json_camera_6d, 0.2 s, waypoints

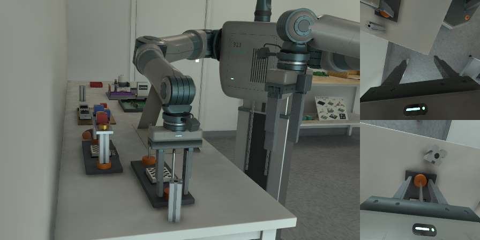R -20 179 916, -6 97 24, -95 2 -32, 56. L 237 48 828, -5 97 24, 70 -13 70, 94. Base. Camera 427, 5 -97 -24
{"right": {"position": [-0.020, 0.179, 0.916], "rotation": [0.312, 0.242, -0.919, -0.948, 0.021, -0.317], "gripper": 0.056}, "left": {"position": [0.237, 0.048, 0.828], "rotation": [-0.709, -0.205, 0.675, 0.703, -0.133, 0.698], "gripper": 0.094}, "base": [0.000, 0.000, 0.000]}

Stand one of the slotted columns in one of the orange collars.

{"right": {"position": [-0.018, 0.139, 0.907], "rotation": [0.312, 0.241, -0.919, -0.948, 0.021, -0.316], "gripper": 0.056}, "left": {"position": [0.237, 0.048, 0.828], "rotation": [-0.709, -0.204, 0.675, 0.703, -0.133, 0.698], "gripper": 0.094}, "base": [0.000, 0.000, 0.000]}
